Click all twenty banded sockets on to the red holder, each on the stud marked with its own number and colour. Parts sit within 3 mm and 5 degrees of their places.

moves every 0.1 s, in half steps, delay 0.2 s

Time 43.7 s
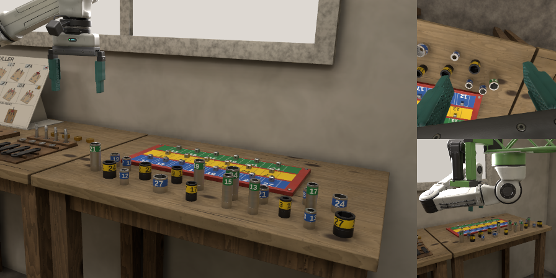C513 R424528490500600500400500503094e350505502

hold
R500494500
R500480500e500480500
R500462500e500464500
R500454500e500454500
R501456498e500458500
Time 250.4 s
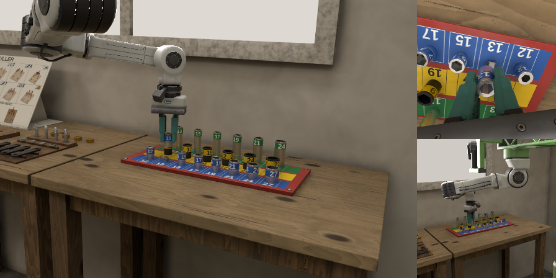C513 R472571538500600500400500506022e395498512

R501510498
hold
hold
R500498500
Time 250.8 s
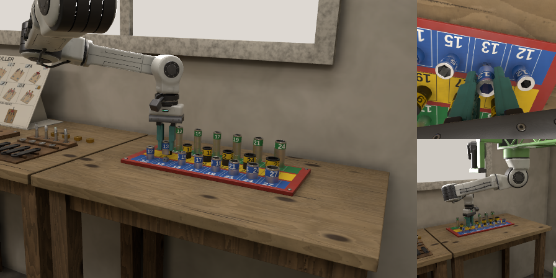C513 R472575538500600500400500508022e395501511

hold
R500502500
R500506500
R500510500
R500512500
R500514500
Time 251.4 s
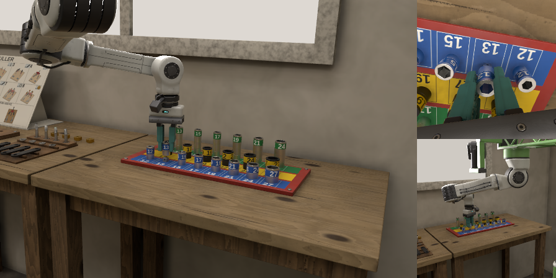C513 R472576539500600500400500508022e395502511

R500516500
R500514500
R500514500
R500514500
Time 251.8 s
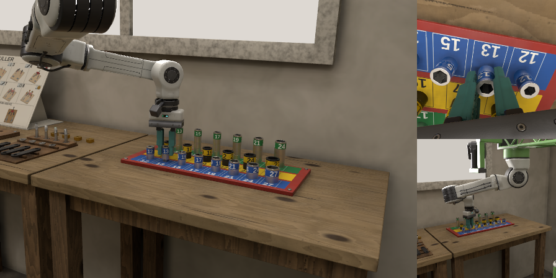C513 R472579538500600500400500508022e396503511

R500514500
R500516500
R500518500
R500518500
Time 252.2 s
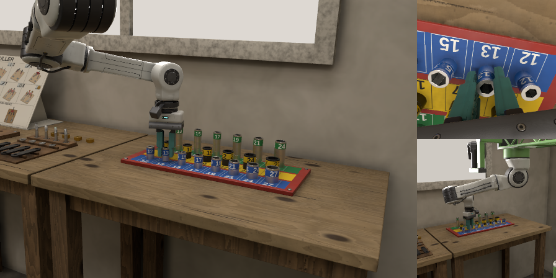C513 R472580538500600500400500508022e396504511

R500518500
R500520500
R500522500
R500524500
Re506504502
hold
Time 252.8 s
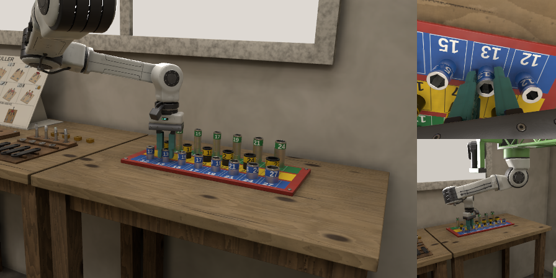C513 R472581538500600500400500508022e396505511

hold
R499510502
R499498502500500500500
R499496502
